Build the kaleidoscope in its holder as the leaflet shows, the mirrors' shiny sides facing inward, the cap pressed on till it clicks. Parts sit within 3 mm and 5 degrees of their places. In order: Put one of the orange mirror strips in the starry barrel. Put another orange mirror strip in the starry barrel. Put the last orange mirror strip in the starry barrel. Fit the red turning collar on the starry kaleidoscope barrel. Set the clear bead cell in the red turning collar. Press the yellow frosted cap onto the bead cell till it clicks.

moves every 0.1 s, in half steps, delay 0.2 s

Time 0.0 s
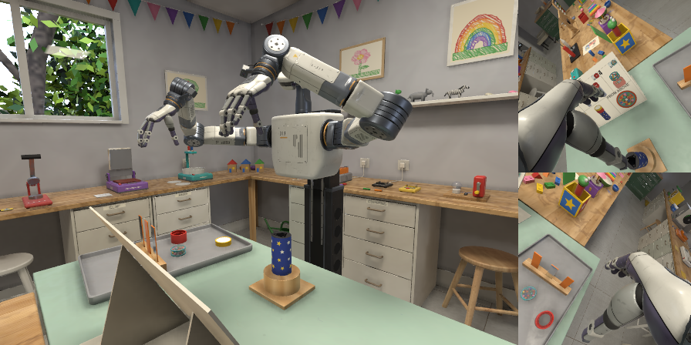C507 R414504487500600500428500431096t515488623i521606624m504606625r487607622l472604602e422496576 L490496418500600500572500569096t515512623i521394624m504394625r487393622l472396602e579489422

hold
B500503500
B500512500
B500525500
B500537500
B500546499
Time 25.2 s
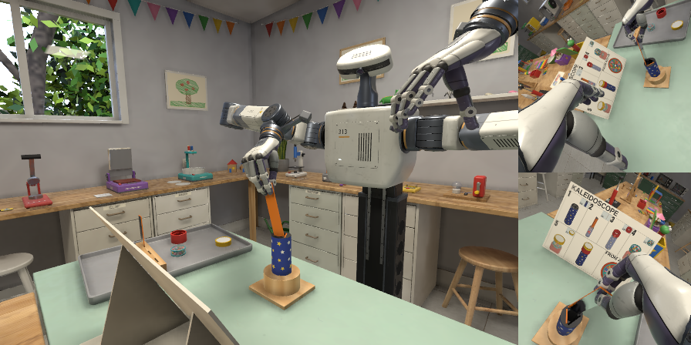C507 R504532410511597476435489425000t515539623i523551625m507550625r490543556l478542551e476480514 L572496363500600500600500491096t515512623i521394624m504394625r487393622l472396602e658498373

R504500499507512508500
R507500496505512506500
R510502494505508506500
R509506492507502508500
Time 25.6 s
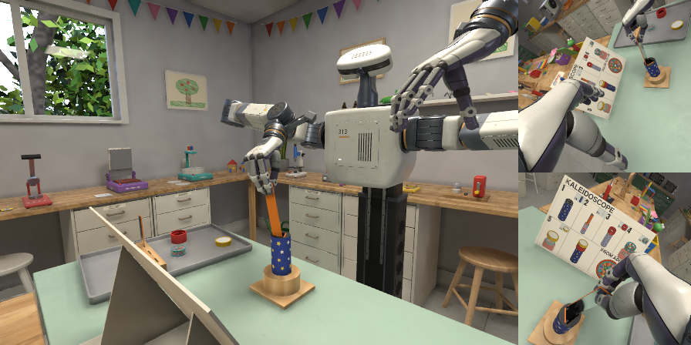C507 R505532410505598479430489430000t515539623i523551625m507550625r490543556l478542551e478478510 L572496363500600500600500491096t515512623i521394624m504394625r487393622l472396602e658498373

R509506492508496506500
R508506493508494506500
R506504495505494506500
hold
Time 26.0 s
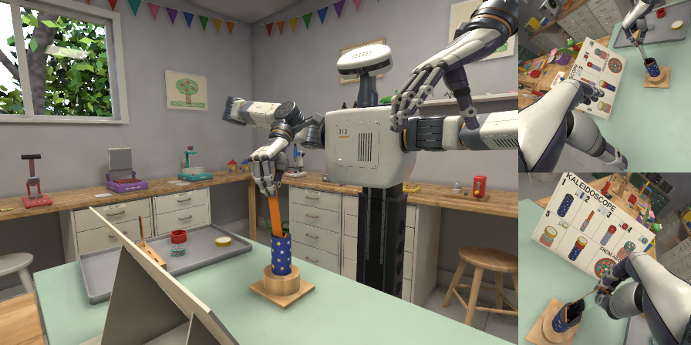C507 R507533409501599484431489429000t515539623i523551625m507550625r490543556l478542551e480477506 L572496363500600500600500491096t515512623i521394624m504394625r487393622l472396602e658498373

hold
hold
R506502495505498503500e508490488
R512506490509494508500e516486476
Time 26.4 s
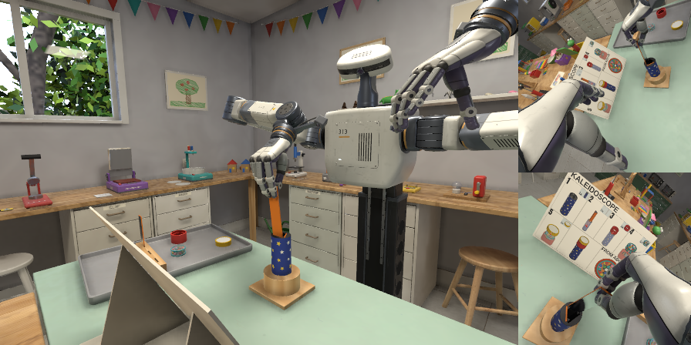C507 R507533409500599486432489427000t515539623i523551625m507550625r490543556l478542551e480476505 L572496363500600500600500491096t515512623i521394624m504394625r487393622l472396602e658498373

R514510488509496511500
R511512491508498509500
R506514495
R502520499501500502500
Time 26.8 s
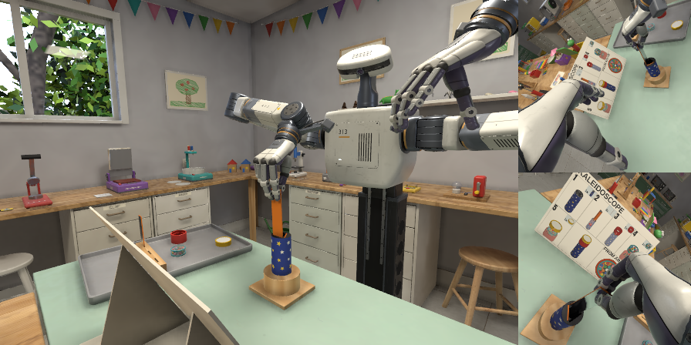C507 R509535407495599491435490425000t515539623i523551625m507550625r490543556l478542551e483474500 L572496363500600500600500491096t515512623i521394624m504394625r487393622l472396602e658498373

R500536500
R500552500
R502562499e498528486
R502562499
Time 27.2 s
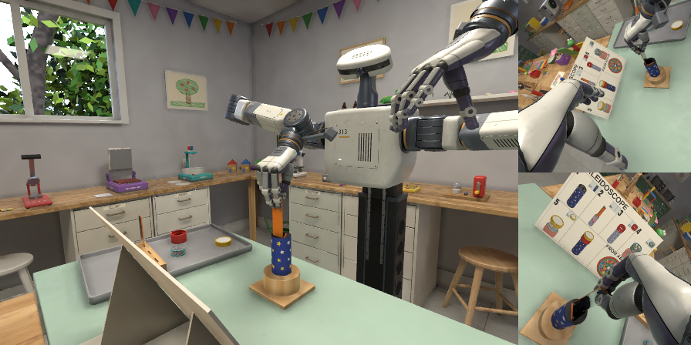C507 R510541407493599492435490425000t515539623i523551625m507550625r490543556l478542551e484476498 L572496363500600500600500491096t515512623i521394624m504394625r487393622l472396602e658498373

R500558500501500502500
R500548500
R500532500
R500518500
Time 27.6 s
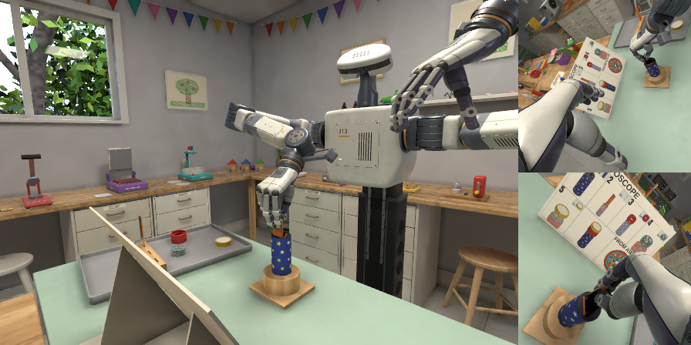C507 R510553406493599493435490425000t515539623i523551625m507550625r490543556l478542551e483483495 L572496363500600500600500491096t515512623i521394624m504394625r487393622l472396602e658498373

hold
Rt503536479i495483491
hold
hold
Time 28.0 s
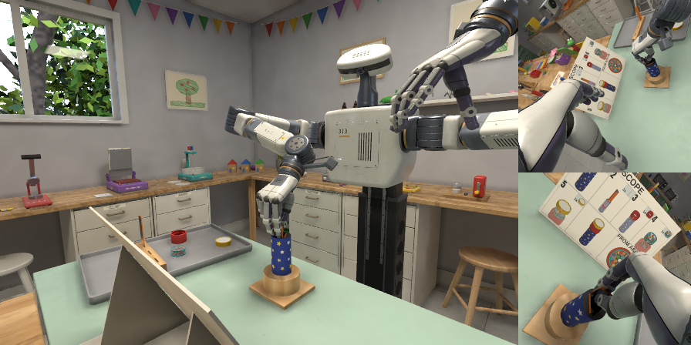C507 R510557406493599493435490425000t515539623i523551625m507550625r490543556l478542551e483486494 L572496363500600500600500491096t515512623i521394624m504394625r487393622l472396602e658498373

Rt501525489i496490496m498487493
R500498500t500506498i498498499m499497498
R500496500t500499500i500502500m500501500
R500494500t500497500i500503500m500503500
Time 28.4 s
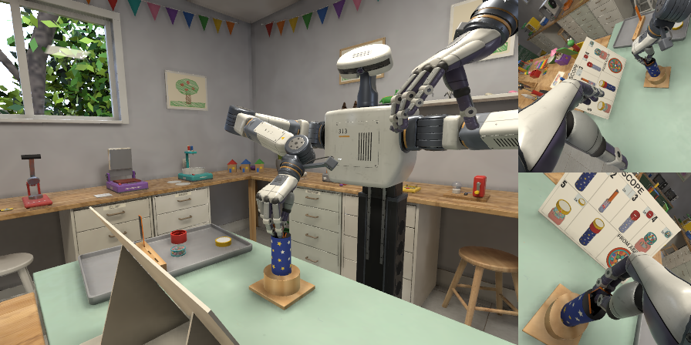C507 R510557406493599493435490425000t516538624i526551625m507551626r490543556l478542551e483486494 L572496363500600500600500491096t515512623i521394624m504394625r487393622l472396602e658498373

R498482501t500494500i501508500m500508500r500499501l500500501
R493468504t499488500i500514500m500516499r500497503l501498503e499476511
R471458515502502499500t499492500i499511500m500512500r500498506l501498505e489470533
R446458529t500497500i498506500m500506500r500499506l500499503e479474555
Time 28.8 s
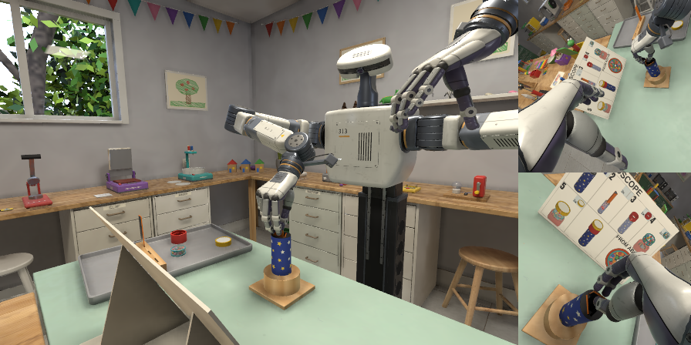C507 R509554407493599493435490425009t516533624i526557625m507557625r490542557l478542552e483485494 L572496363500600500600500491096t515512623i521394624m504394625r487393622l472396602e658498373

R423472543502504499500r500500503e471488570
R407490552502504499500i499500500r500500502l500500502e469498580
R401502551500504497500r500500502e470508582
R401504551502504499500r500500502e476508579
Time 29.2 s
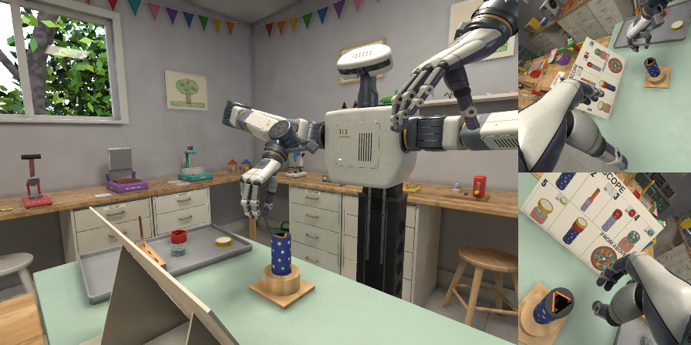C507 R494547415493600494433491426023t515527624i524566625m507566625r490540563l478540556e478480509 L572496363500600500600500491096t515512623i521394624m504394625r487393622l472396602e658498373

R403504550502506499500r500500502l500500502e481510575
R403502550502506499500r500500502e485508574
R401502551503506497500e490508567
R403502553503506497500l501500501e493508562
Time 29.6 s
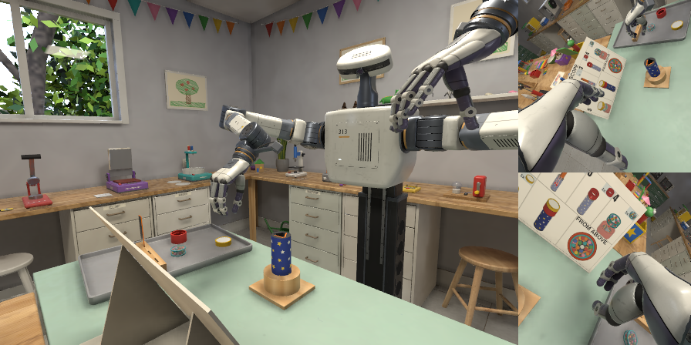C507 R473548426495600495430493429023t515528624i524566625m507566625r490540566l478540559e473482525 L572496363500600500600500491096t515512623i521394624m504394625r487393622l472396602e658498373

R404502551502506499500e495512558
R401502551502506499500l501499501e498508552
R401502551502506499500
R403500550502506499500
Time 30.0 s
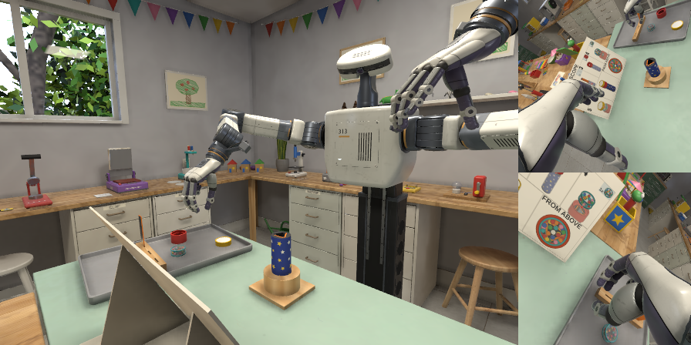C507 R453548437496600497427495432023t515528624i524566625m507566625r490540566l479539560e472484538 L572496363500600500600500491096t515512623i521394624m504394625r487393622l472396602e658498373

R403502550502504499500
R401504551502504499500e501508526
R403504553502506499500
R401502551502506499500
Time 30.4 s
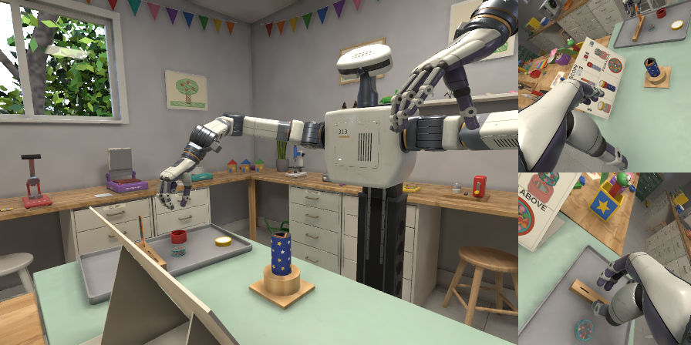C507 R435548447498600498425497434023t515528624i524566625m507566625r490540566l479539560e472486544 L572496363500600500600500491096t515512623i521394624m504394625r487393622l472396602e658498373

R403502550502506499500
R403504550502504499500
R412518548502504499500e498516491
R423530540e497516484
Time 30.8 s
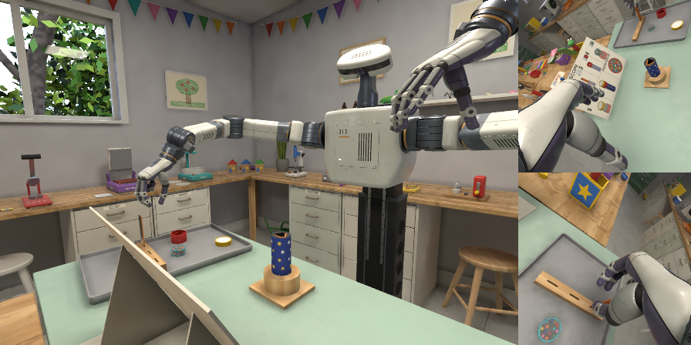C507 R411549459499600500422499437023t515528624i524566625m507566625r490540566l479539560e472490546 L572496363500600500600500491096t515512623i521394624m504394625r487393622l472396602e658498373

R450534525500502500500
R476532513500502500500
R493520504
hold
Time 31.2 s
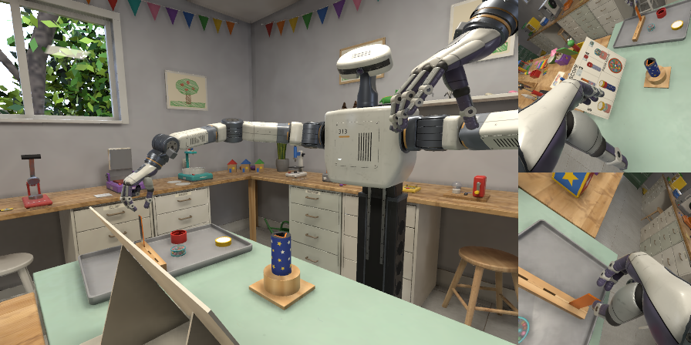C507 R400556465500600500421500438023t515528624i524566625m507566625r490540566l479539560e471494543 L572496363500600500600500491096t515512623i521394624m504394625r487393622l472396602e658498373

hold
hold
R501512502
R503524500
R503534500
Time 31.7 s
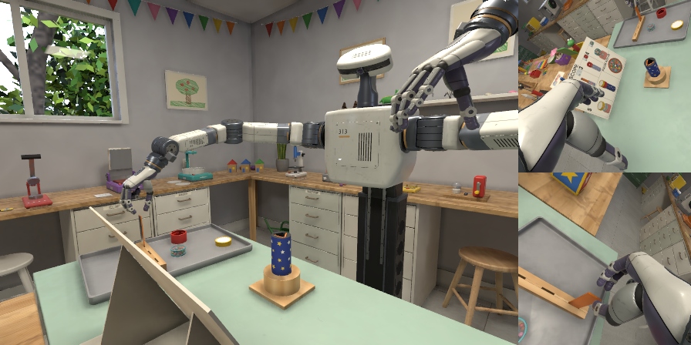C507 R400557465500600500421500438023t515528624i524566625m507566625r490540566l479539560e471494543 L572496363500600500600500491096t515512623i521394624m504394625r487393622l472396602e658498373

R500538500
R500532500
R500522500
R500510500
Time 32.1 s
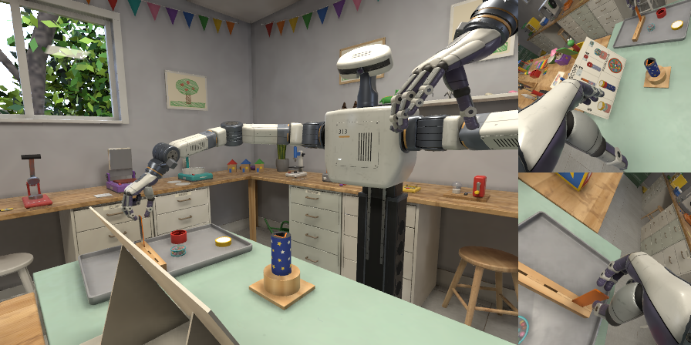C507 R400564465500600500421500439023t515528624i524566625m507566625r490540566l479539560e471498542 L572496363500600500600500491096t515512623i521394624m504394625r487393622l472396602e658498373

hold
hold
Rt500503500i500496500m500495500
hold
Rt500503500i500495500m500495500
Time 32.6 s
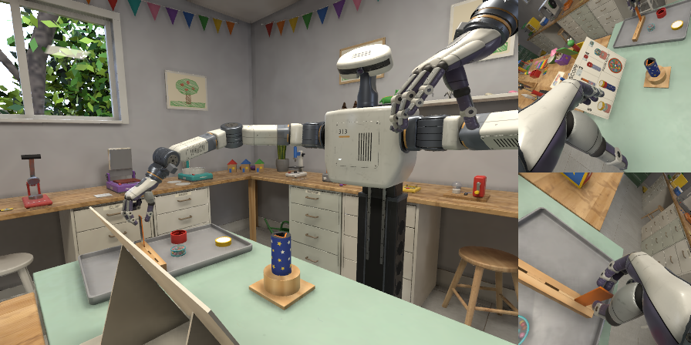C507 R400566465500600500421500439023t515528624i524565625m507566625r490540566l479539560e471498542 L572496363500600500600500491096t515512623i521394624m504394625r487393622l472396602e658498373

Rt500503500i500495500m500495500
Ri500495500m500495500
Rt499503501i500495500m500495500
Rt499503501i500495500m500495500
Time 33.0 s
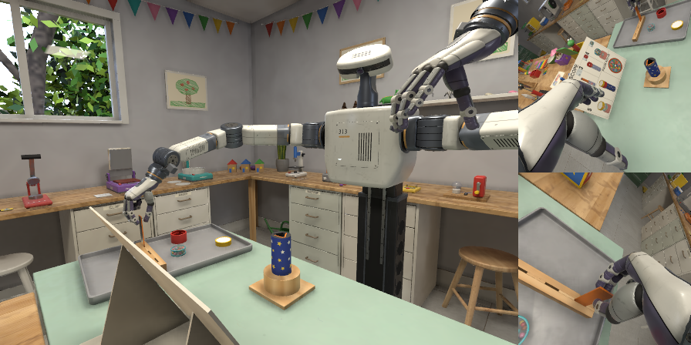C507 R400566465500600500421500439012t516532624i524559625m507559625r490540566l479539560e471498542 L572496363500600500600500491096t515512623i521394624m504394625r487393622l472396602e658498373

Rt500504500i500495500m500495500
Rt500506500i500495500m500496500
Rt500506500
R500496500t501507497i499496498m499496498l500500499
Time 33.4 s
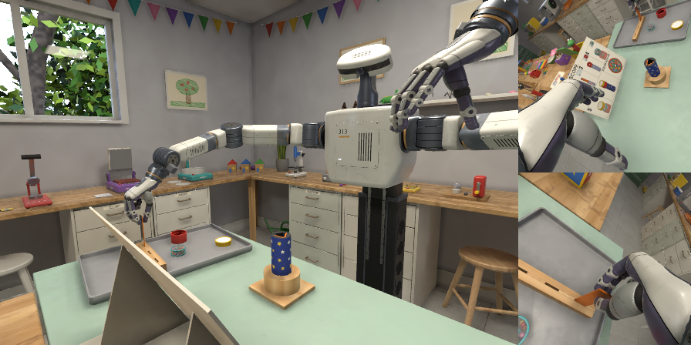C507 R400566465500600500421500439003t515535625i524554626m507553625r490540566l479539560e471498542 L572496363500600500600500491096t515512623i521394624m504394625r487393622l472396602e658498373

R500490500t503522490i497489495m498489494r500500497l500500498
R500472500t505535481i495483491m498482489l500500497
R500450500t506538478i494481490m499481488r500500497l501500497
R506430498501496502500m499481488r500500497
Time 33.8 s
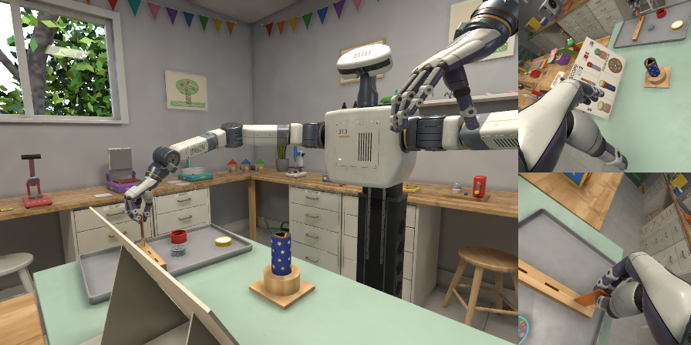C507 R400565465500600500421500439000t515538624i524551625m505551625r490540565l479539558e471497543 L572496363500600500600500491096t515512623i521394624m504394625r487393622l472396602e658498373

R513416494503488503500r500500497l501501497e505462512
R531410487503480503500t505537479i494481490r500500497
R556418476503476503500r500500497l500500498
R576438466504476505500r500501497l500500498
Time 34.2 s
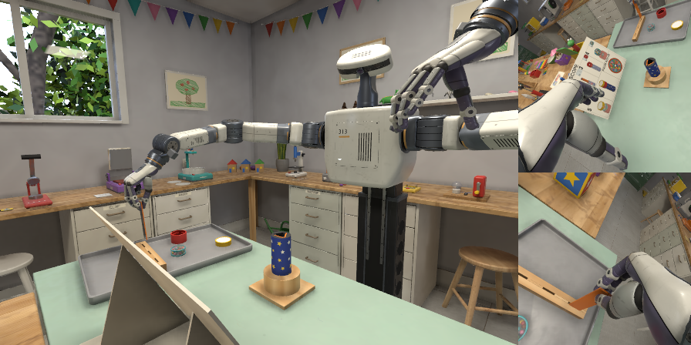C507 R401552465499600501423499436000t515539624i524551625m506550625r490540561l479539555e472492544 L572496363500600500600500491096t515512623i521394624m504394625r487393622l472396602e658498373

R589460460504474505500
R597476456504472505500e506480513
R601484455502470506500r499501498l500501499e504484507
R600486456502470506500e503484500
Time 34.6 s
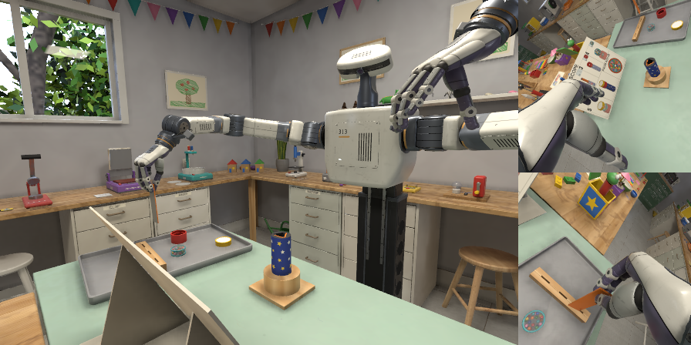C507 R416538458495600503436499423000t515539624i525550625m506551625r490541558l479540553e473487549 L572496363500600500600500491096t515512623i521394624m504394625r487393622l472396602e658498373

R602488456501468504500e502486496
R601486455501468504500r500502499l500501499
R601486455502468506500
R602486456502468506500
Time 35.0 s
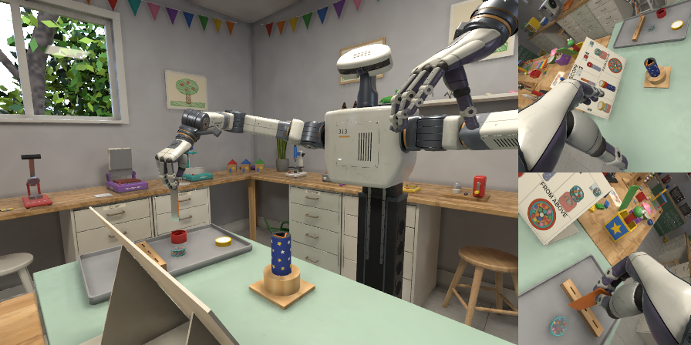C507 R437534449489599503455498411000t515539624i525550625m506551625r490542556l479541552e474483549 L572496363500600500600500491096t515512623i521394624m504394625r487393622l472396602e658498373

R601486457500468506500e502484477
R600486456500468506500e502482472
R602486456500468506500e502480466
R601486455500468506500
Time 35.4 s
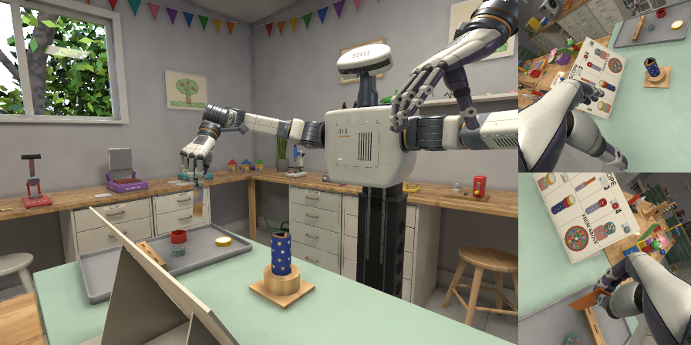C507 R458531439484599500477497403000t515539624i525550625m506551625r490543556l478541551e474480545 L572496363500600500600500491096t515512623i521394624m504394625r487393622l472396602e658498373

R602486456498468507500
R601486457498470507500
R601486457498472504500e508480448
R600486456498472504500e511478443
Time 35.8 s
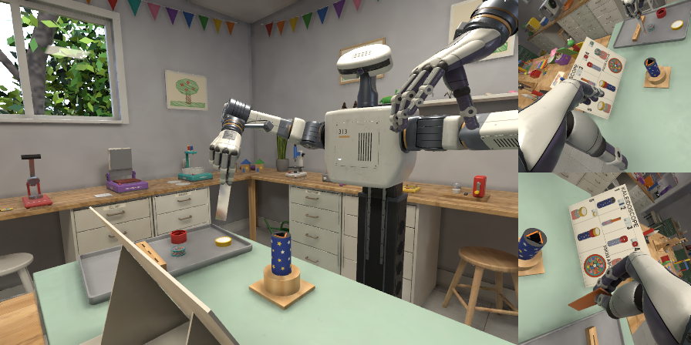C507 R480528429479598496501496400000t515539624i525550625m506551625r490543556l478541551e474477537 L572496363500600500600500491096t515512623i521394624m504394625r487393622l472396602e658498373

R598488457497474505500e513480441
R594490458497476505500e514484440
R589496462498478504500e515488442
R572508470498484501500e512496453
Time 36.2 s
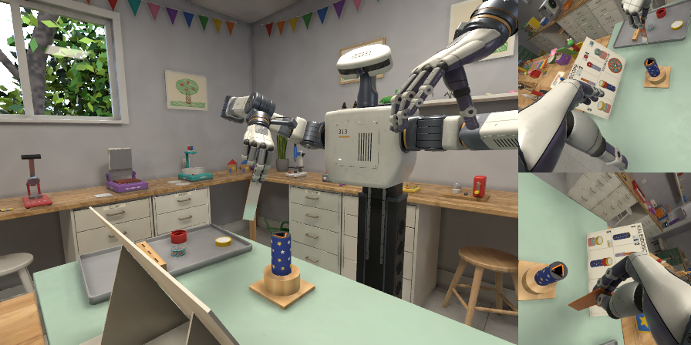C507 R501526420477597490521495402000t515539624i525550625m506551625r490543556l478541551e476473525 L572496363500600500600500491096t515512623i521394624m504394625r487393622l472396602e658498373

R548520479498488501500
R525522489
R510518496
R503510500499498498500
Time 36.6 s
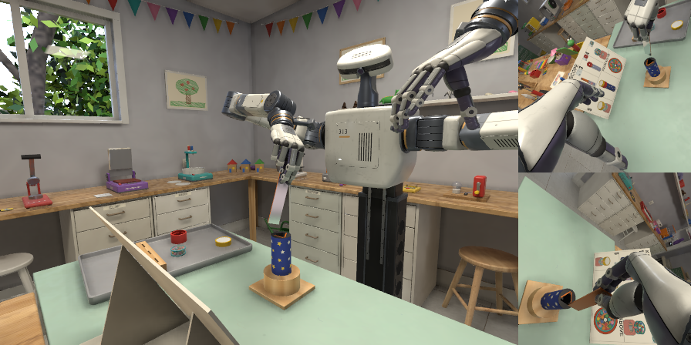C507 R517527413476596486534495406000t515539624i525550625m506551625r490543556l478541551e479472513 L572496363500600500600500491096t515512623i521394624m504394625r487393622l472396602e658498373

hold
R500502500500500500500
hold
hold
